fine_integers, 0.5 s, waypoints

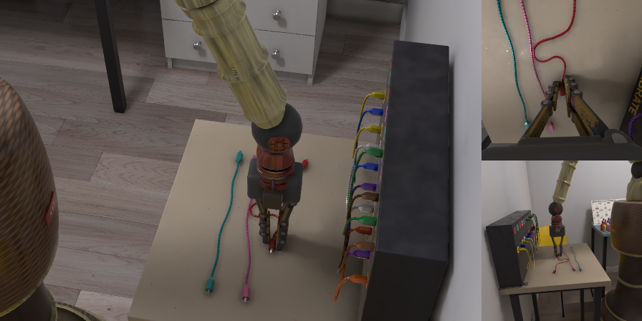R 596 45 779, 1 -2 -100, 100 -8 1, 12. Camera 603 -798 1878, -5 68 -73, 100 7 -1
59628,4507,77947,22927,21244,-102,1241

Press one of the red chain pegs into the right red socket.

59913,5050,81102,22204,22010,-133,743
